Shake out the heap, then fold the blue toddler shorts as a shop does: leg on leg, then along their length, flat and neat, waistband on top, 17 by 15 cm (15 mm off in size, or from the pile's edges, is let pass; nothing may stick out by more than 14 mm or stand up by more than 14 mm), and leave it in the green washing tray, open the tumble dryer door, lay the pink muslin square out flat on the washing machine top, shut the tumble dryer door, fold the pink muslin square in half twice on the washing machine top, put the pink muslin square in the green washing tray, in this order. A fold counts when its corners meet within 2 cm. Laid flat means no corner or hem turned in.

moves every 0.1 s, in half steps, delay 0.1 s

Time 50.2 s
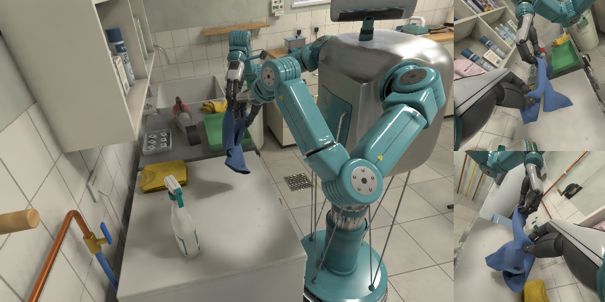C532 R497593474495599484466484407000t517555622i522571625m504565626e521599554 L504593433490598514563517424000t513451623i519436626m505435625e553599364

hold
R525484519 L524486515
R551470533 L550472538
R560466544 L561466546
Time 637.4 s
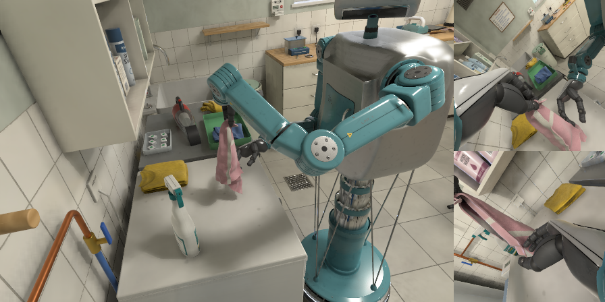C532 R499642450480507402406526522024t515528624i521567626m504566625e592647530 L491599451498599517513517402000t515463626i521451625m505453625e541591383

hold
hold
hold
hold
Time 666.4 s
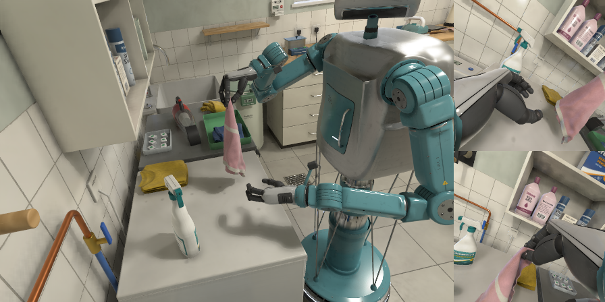C532 R490589465460585465410457499000t513541624i521547625m505550626e528608537 L508644423452525584587503549043t516482624i521424625m504424625e624641386

hold
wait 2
R500500500500496500500
R500500500500492500500
R498500500500486500500
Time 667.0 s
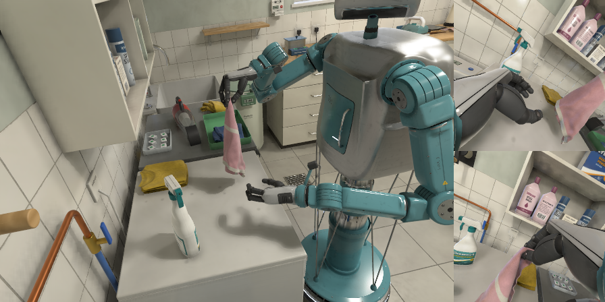C532 R490589465461585464410457497000t513541624i521547625m505550626e528608538 L508644423452525584587503549043t516482624i521424625m504424625e624641386

R498500500500480502500
R498500500502476502500
R500500500502472500500
R498500500500470500500
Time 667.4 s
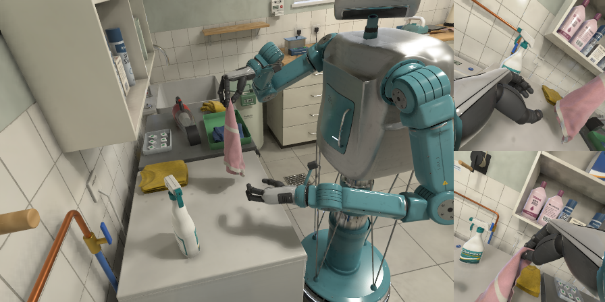C532 R490589465466585459412456483000t513541624i521547624m505550626e529609544 L508644423452525584587503549043t516482624i521424625m504424625e624641386

R498500500500472502500
R498500500502472502500
R498500498502470500500
R498500498502470500500
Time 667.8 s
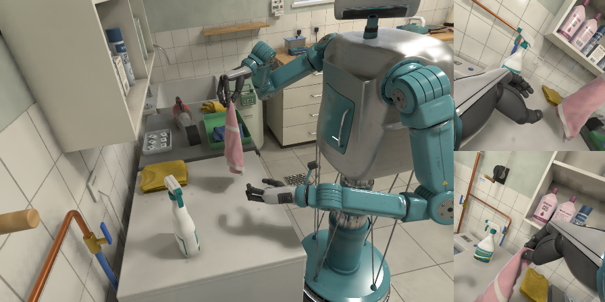C532 R490590464474585454417456465000t513542624i521546624m505550626e530609550 L508644423452525584587503549043t516482624i521424625m504424625e624641386

R498502498500472500500
R498500500500472502500
R498500500502470500500
R498500498502470500500
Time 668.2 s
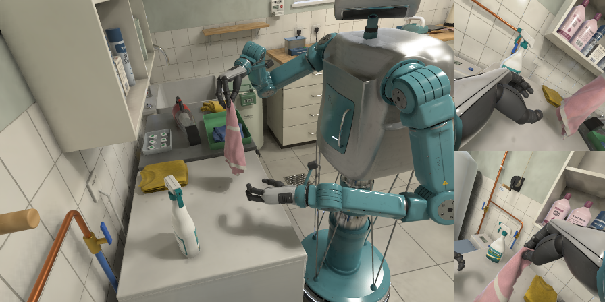C532 R490590464484585450427456448000t513542624i521546624m505550626e531607554 L508644423452525584587503549043t516482624i521424625m504424625e624641386

R498500498500472502500
R498500498500472502500
R498498498500472502500
R498498498500470500500
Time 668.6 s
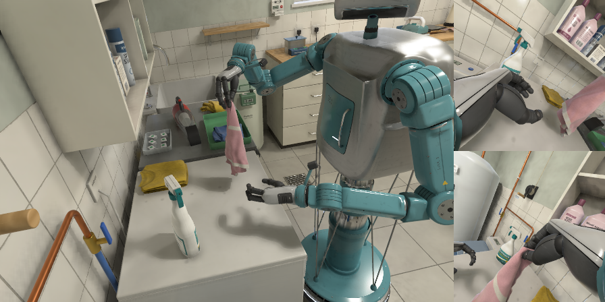C532 R490590463494586449440456433000t512542624i521546624m505550627e530606555 L508644423452525584587503549043t516482624i521424625m504424625e624641386

R498500498500470500500t507530485
R498500498500472502500m500485492
R498500498500472502500
R500500498500472502500
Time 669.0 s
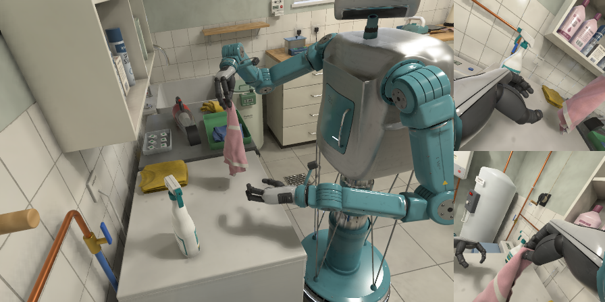C532 R490589463504586449456456422000t512542624i521545624m505551627e529604553 L508644423452525584587503549043t516482624i521424625m504424625e624641386

R498500498500470500500
R497500496500470500500
R497500496500472502500
R500500498500476502500
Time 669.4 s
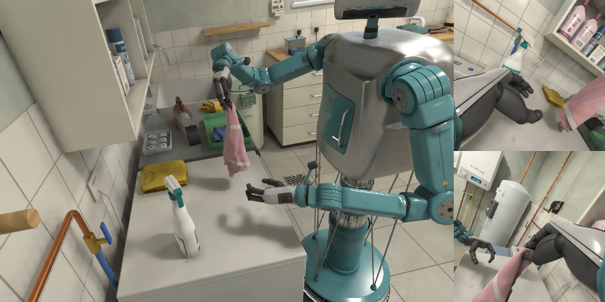C532 R490590463515586451473456414000t511542624i521545624m505551627e526602548 L508644423452525584587503549043t516482624i521424625m504424625e624641386

R500500498500478502500
R500500498502482500500
R500500498502488500500
R500500500500494500500
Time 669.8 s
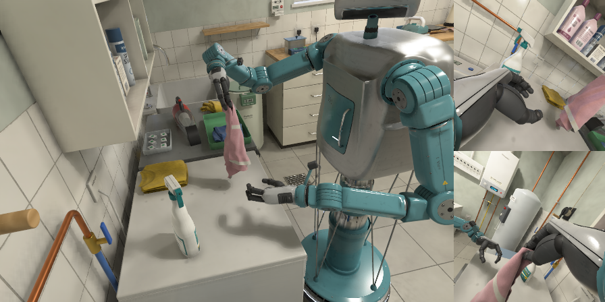C532 R490589462521586454487456411000t511542624i521545624m505551627e524599545 L508644423452525584587503549043t516482624i521424625m504424625e624641386

hold
hold
hold
hold
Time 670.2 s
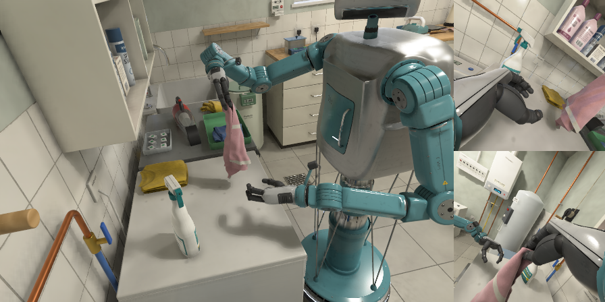C532 R490590462522586454488456411000t511542624i521545624m505551627e524599544 L508644423452525584587503549043t516482624i521424625m504424625e624641386

hold
hold
hold
hold
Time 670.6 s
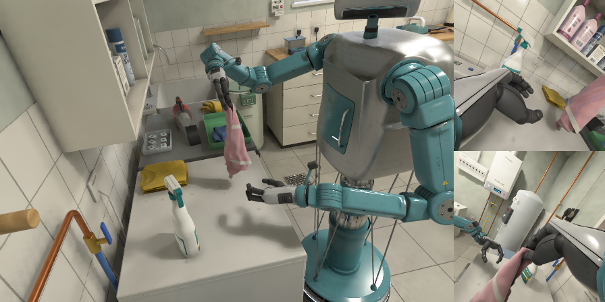C532 R490590462522586454488456411000t511542624i521545624m505551627e524599544 L508644423452525584587503549043t516482624i521424625m504424625e624641386

hold
hold
hold
hold
hold
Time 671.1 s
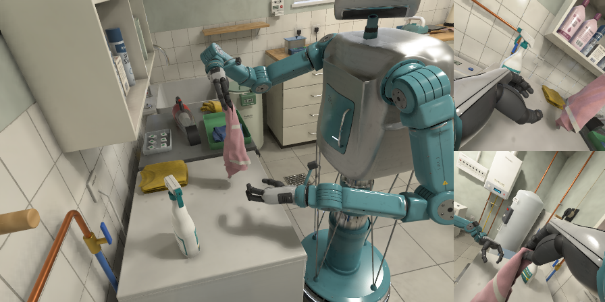C532 R490590462522586454488456411000t511542624i521545624m505551627e524599544 L508644423452525584587503549043t516482624i521424625m504424625e624641386

hold
hold
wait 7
R500500500501496504500
R500500500501492506500
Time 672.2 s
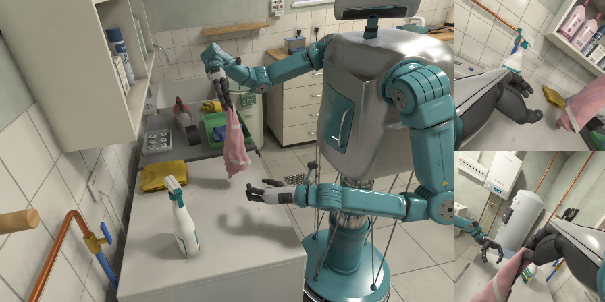C532 R490590463521586454488456411000t511542624i521545624m505551627e524599544 L508644423452525584587503549043t516482624i521424625m504424625e624641386

R500500498501488508500
R502500498502486512500
R502498498502482516500
R502500498502478518500
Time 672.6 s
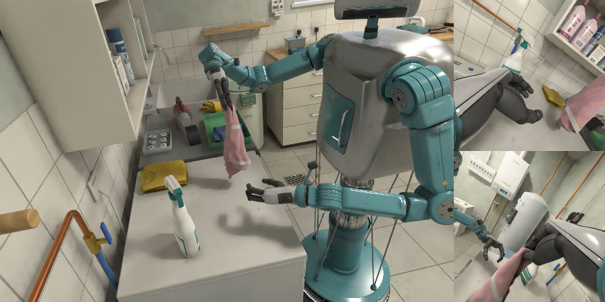C532 R490590462519588457500456410000t511542623i521544624m505551627e523597542 L508644423452525584587503549043t516482624i521424625m504424625e624641386

R502500498502476518500
R504500497504478518500
R504500497504478518500
R504500497502476518500
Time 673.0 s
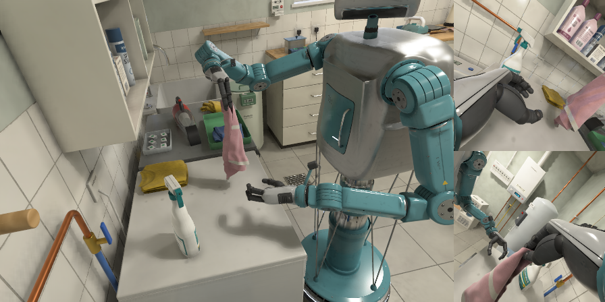C532 R490590462514591462520459411000t511542623i521545624m505551627e521593538 L508644423452525584587503549043t516482624i521424625m504424625e624641386

R502500500502476516500
R502500500502478518500
R504500497502478518500
R504500497502478518500
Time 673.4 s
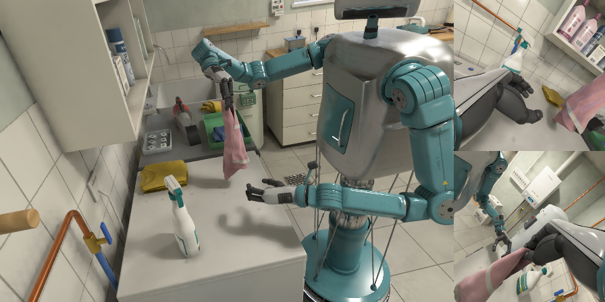C532 R491590462509593465539464415000t511542623i521544624m505551627e520590535 L508644423452525584587503549043t516482624i521424625m504424625e624641386

R504500497502478518500
R504502499502478518500e494476497
R504502499502478518500e495472505
R504502499501480520500
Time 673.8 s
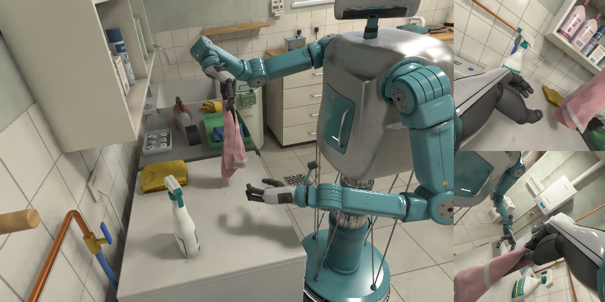C532 R491590462502594467557472423000t511542623i521544624m505551627e519585534 L508644423452525584587503549043t516482624i521424625m504424625e624641386

R504500499499480520500
R506502499499480520500
R506502499499480520500
R506502499499480520500
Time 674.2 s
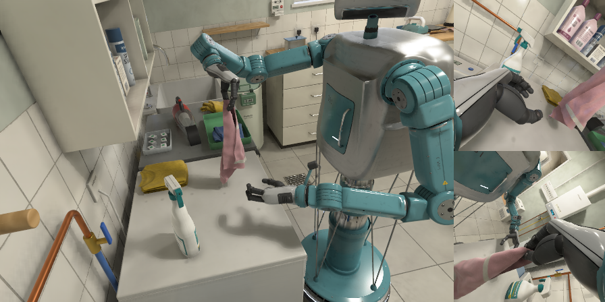C532 R492591461493594466571481432000t511542623i521544624m505551627e519584533 L508644423452525584587503549043t516482624i521424625m504424625e624641386

R504500499499480522500
R506502499499480522500
R506502499499480520500
R506502501499482520500
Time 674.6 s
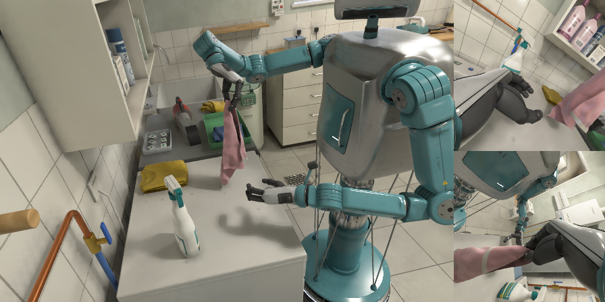C532 R493591461483592464582493444000t511542623i521544624m505552628e519584533 L508644423452525584587503549043t516482624i521424625m504424625e624641386

R506502501497482521500
R506504501499480520500
R504502499498482518500
R504502499498484516500
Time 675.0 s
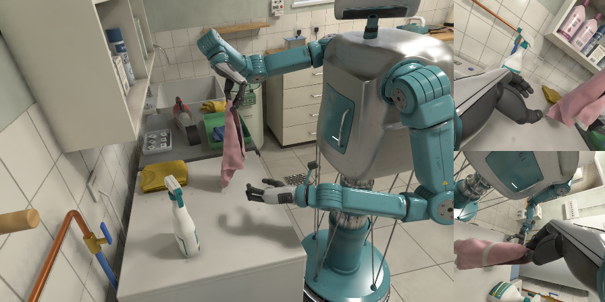C532 R494591461475588460589505455000t511542623i521544624m505552628e519584534 L508644423452525584587503549043t516482624i521424625m504424625e624641386

R504502499500488512500
R504502501499492508500
R502500500
R500500500500498502500
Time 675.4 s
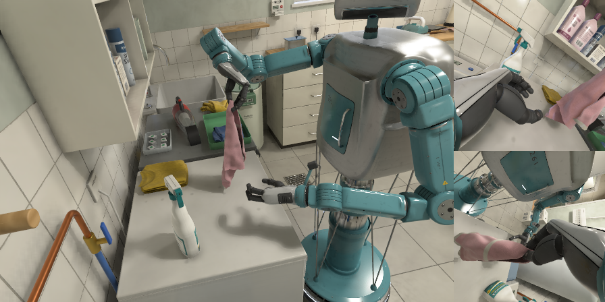C532 R494592461471586457592512462000t511543623i521545624m505552628e519584534 L508644423452525584587503549043t516482624i521424625m504424625e624641386

hold
hold
hold
hold
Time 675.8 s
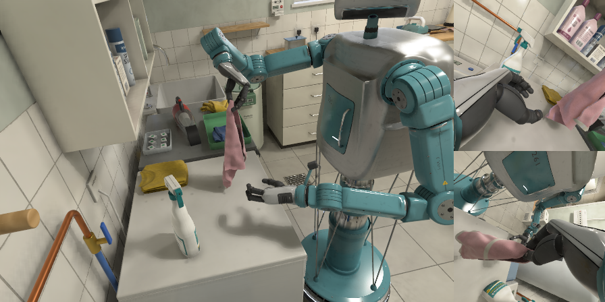C532 R494592461471586457592512463000t511543623i521545624m505552628e519584534 L508644423452525584587503549043t516482624i521424625m504424625e624641386

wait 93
R500500500496500501500
R500500502492500503500
R500502502486500504500
R500502502482500504500
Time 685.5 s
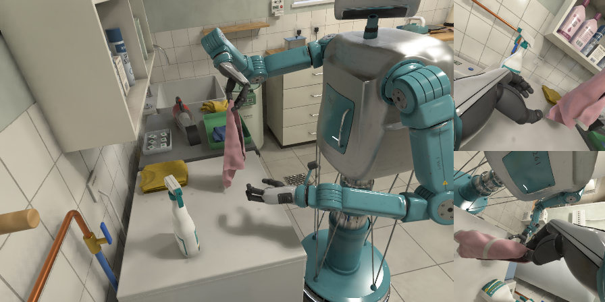C532 R494592461470583453592512462000t511543623i521545624m505552628e519586536 L508644423452525584587503549043t516482624i521424625m504424625e624641386

R501502504479498507500
R501502504477498507500
R501502504477498507500
R500502502477498507500
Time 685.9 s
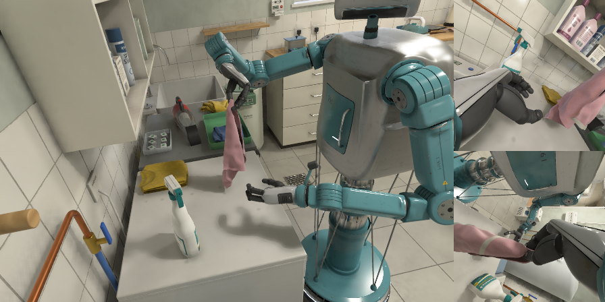C532 R494592461467573440592510461000t511543623i521545624m505552628e522593541 L508644423452525584587503549043t516482624i521424625m504424625e624641386

R500502502475498507500e514530526
R500502502475498507500
R501502504475498507500
R500502502475498505500
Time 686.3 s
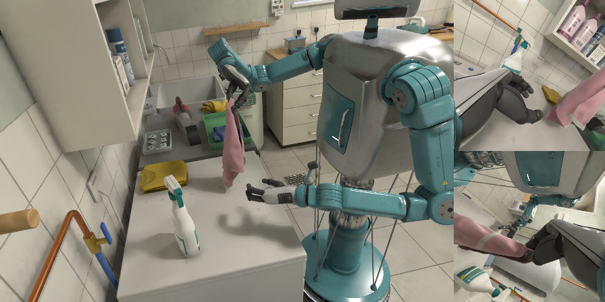C532 R494591461464559428592508461000t511542623i521545624m505552628e525600545 L508644423452525584587503549043t516482624i521424625m504424625e624641386

R500502502475498507500
R500504502477498507500
R500504502479498507500
R500502502480498505500
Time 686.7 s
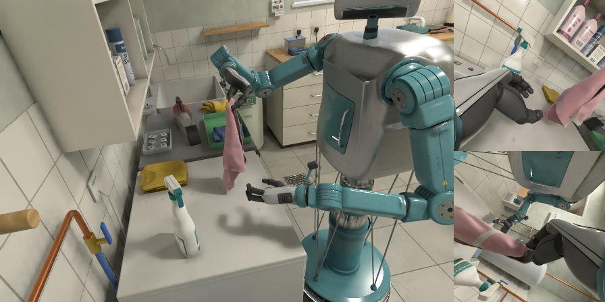C532 R494591461463544419592506461000t511543623i521545624m505552628e529607548 L508644423452525584587503549043t516482624i521424625m504424625e624641386

R500502500484498504500
R500502500490500503500
hold
R500500500498500500500
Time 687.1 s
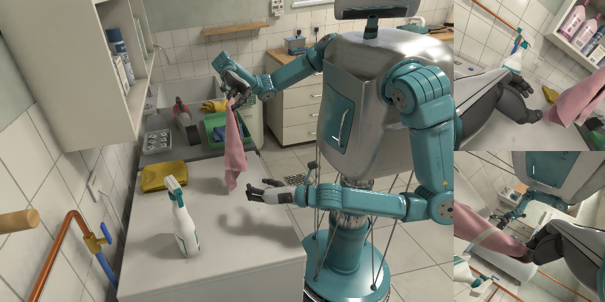C532 R494591461462537415592505461000t511543623i521545624m505552628e531610548 L508644423452525584587503549043t516482624i521424625m504424625e624641386

hold
R500500500
hold
hold
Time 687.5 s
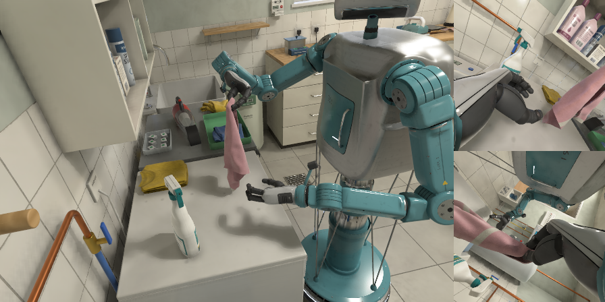C532 R494591461462537415592505461000t511543623i521545624m505552628e531610548 L508644423452525584587503549043t516482624i521424625m504424625e624641386

hold
hold
hold
hold
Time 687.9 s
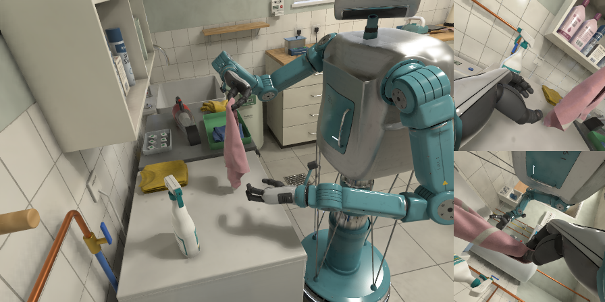C532 R494591461462537415592505461000t511543623i521545624m505552628e531610548 L508644423452525584587503549043t516482624i521424625m504424625e624641386

hold
hold
hold
hold
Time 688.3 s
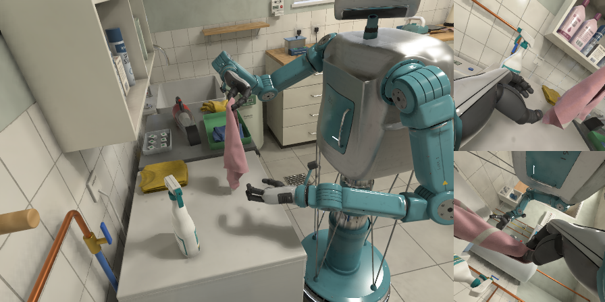C532 R494591461462537415592505461000t511543623i521545624m505552628e531610548 L508644423452525584587503549043t516482624i521424625m504424625e624641386

hold
hold
hold
hold
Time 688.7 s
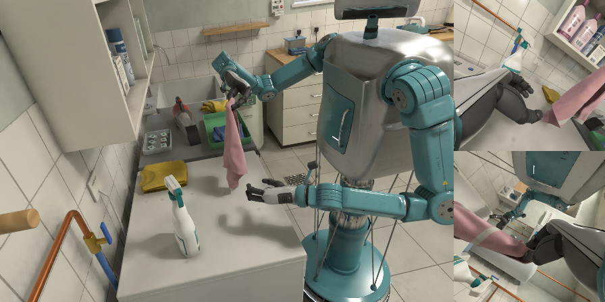C532 R494591461462537415592505461000t511543623i521545624m505552628e531610548 L508644423452525584587503549043t516482624i521424625m504424625e624641386

hold
hold
hold
hold
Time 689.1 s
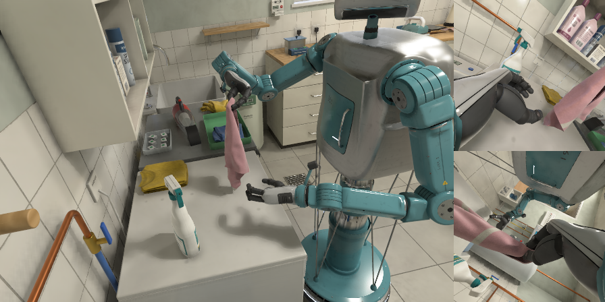C532 R494591461462537415592505461000t511543623i521545624m505552628e531610548 L508644423452525584587503549043t516482624i521424625m504424625e624641386

hold
hold
hold
hold
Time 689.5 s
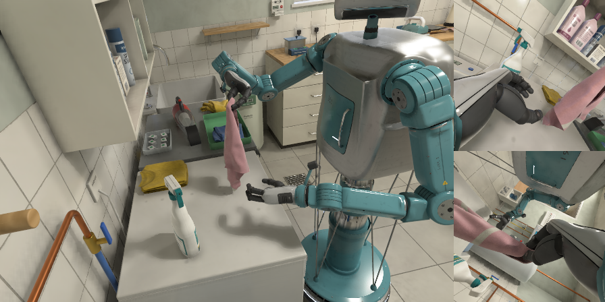C532 R494591461462537415592505461000t511543623i521545624m505552628e531610548 L508644423452525584587503549043t516482624i521424625m504424625e624641386

hold
hold
hold
hold
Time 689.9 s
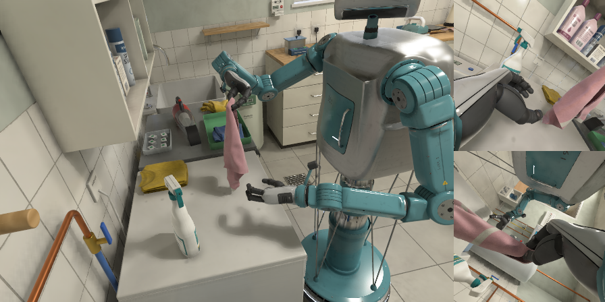C532 R494591461462537415592505461000t511543623i521545624m505552628e531610548 L508644423452525584587503549043t516482624i521424625m504424625e624641386

hold
hold
hold
hold
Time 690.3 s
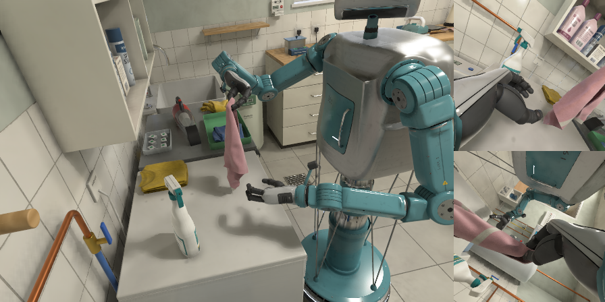C532 R494591461462537415592505461000t511543623i521545624m505552628e531610548 L508644423452525584587503549043t516482624i521424625m504424625e624641386

hold
hold
hold
hold
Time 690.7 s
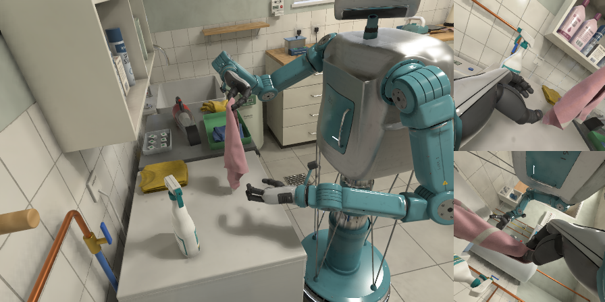C532 R494591461462537415592505461000t511543623i521545624m505552628e531610548 L508644423452525584587503549043t516482624i521424625m504424625e624641386

hold
hold
hold
hold
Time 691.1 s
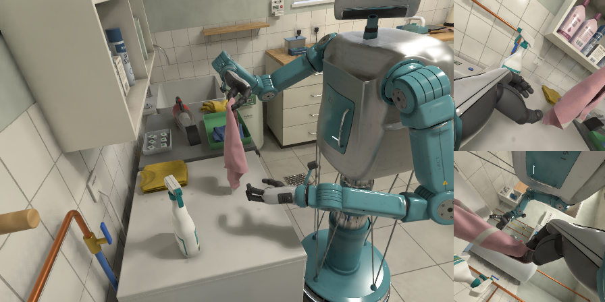C532 R494591461462537415592505461000t511543623i521545624m505552628e531610548 L508644423452525584587503549043t516482624i521424625m504424625e624641386

hold
hold
hold
hold
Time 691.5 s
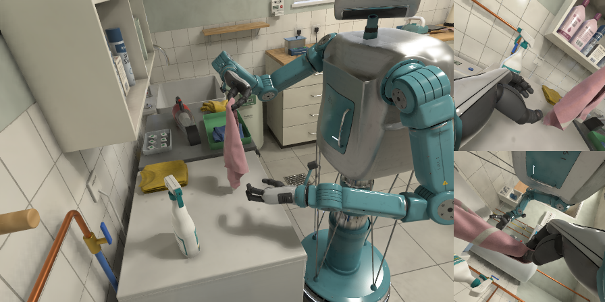C532 R494591461462537415592505461000t511543623i521545624m505552628e531610548 L508644423452525584587503549043t516482624i521424625m504424625e624641386

hold
hold
hold
hold
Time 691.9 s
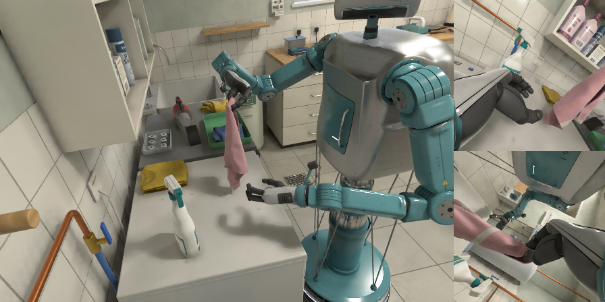C532 R494591461462537415592505461000t511543623i521545624m505552628e531610548 L508644423452525584587503549043t516482624i521424625m504424625e624641386

hold
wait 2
R500500500504500499500
R500498500508500501500
R500498500514500500500
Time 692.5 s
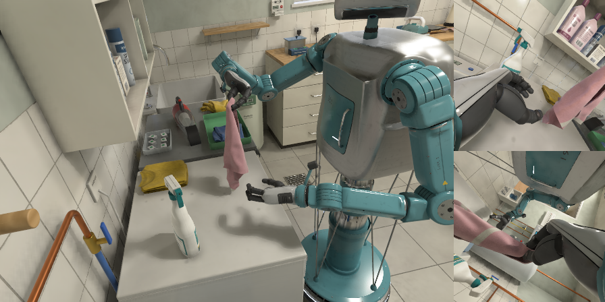C532 R494591461462538416592505461000t511543623i521545624m505552628e530609548 L508644423452525584587503549043t516482624i521424625m504424625e624641386

R500498500520500499500
R500498498524498499500
R502496498526498498500
R502496498528498498500
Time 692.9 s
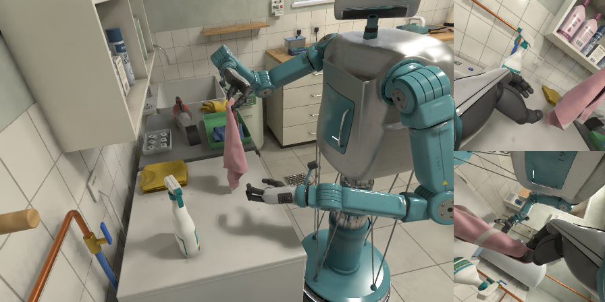C532 R494591461463550422592511463000t510542623i521544624m505552628e526602546 L508644423452525584587503549043t516482624i521424625m504424625e624641386

R500498498530500500500
R499498496530500500500
R501498496528498498500i497482490
R502498498528498498500
